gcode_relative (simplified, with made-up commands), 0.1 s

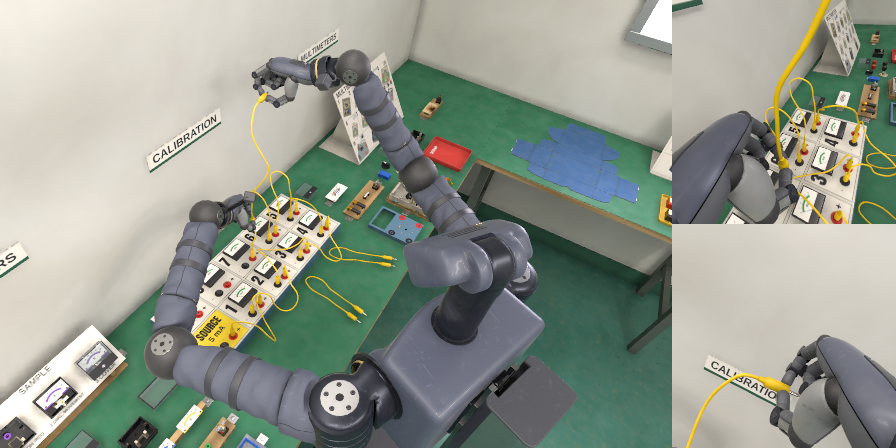R 683 -26 591, 34 44 -83, 79 35 50, 0, tips 18 36 106, 19 57 107, 7 45 62, -10 43 56, -22 42 51. L 639 39 256, -19 -47 -86, -90 43 -4, 1, tips 18 -35 107, 19 -57 109, 7 -45 63, -10 -42 56, -22 -42 51. Base. Camera -99 463 1178, 48 -48 -73, -63 -77 9

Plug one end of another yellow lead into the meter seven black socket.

T1 G91 G1 X6.7 Y2.2 Z-17.5 A-0.4 B1.4 C0.5 S0.3
T1 M100 (thumb) 0.5 2.2 -1.5
T1 M100 (index) 0.6 -2.0 -1.5
T2 G91 G1 X6.7 Y2.3 Z-15.2 A0.0 B0.0 C0.0 S0.0
